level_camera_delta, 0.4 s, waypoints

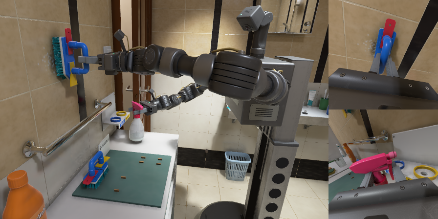R -154 389 1102, -80 6 -60, -60 0 80, 45. L -265 84 742, -99 0 15, 15 0 99, 17. Base. Camera 568, 1 32 95, 100 -3 0

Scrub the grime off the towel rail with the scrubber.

R500517501499500500540 L500499500500500500483 B500500500
